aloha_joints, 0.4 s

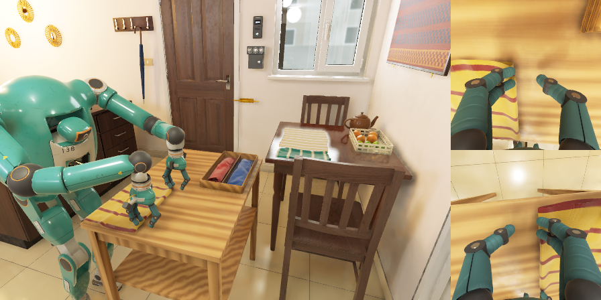R joints 69 28 -42 66 58 -100 -140, 548 -131 796, -9 0 -100, -100 -1 9, 35, tips 0 -27 145, 12 25 147, -12 25 147. L joints 66 25 -37 72 52 -104 -138, 532 116 797, -7 0 -100, 100 -1 -7, 34, tips 0 26 145, 12 -25 147, -12 -25 147. Torso joints 461. Base. Camera 1051 -683 1356, -31 87 -39, 94 34 -1
[1.144, 0.440, -0.647, 1.261, 0.909, -1.811, -2.403, 0.27, 0.000, 0.026, 0.145, 0.012, -0.025, 0.147, -0.012, -0.025, 0.147, 1.210, 0.487, -0.732, 1.156, 1.016, -1.741, -2.443, 0.28, 0.000, -0.027, 0.145, 0.012, 0.025, 0.147, -0.012, 0.025, 0.147, 0.461, 0.000, 0.000, 0.000]

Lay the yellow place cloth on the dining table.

[1.117, 0.489, -0.699, 1.374, 0.966, -1.810, -2.320, 0.27, 0.000, 0.026, 0.145, 0.012, -0.025, 0.147, -0.012, -0.025, 0.146, 1.158, 0.518, -0.730, 1.289, 1.014, -1.775, -2.373, 0.27, 0.000, -0.027, 0.145, 0.012, 0.025, 0.147, -0.012, 0.026, 0.146, 0.461, 0.000, 0.000, 0.000]
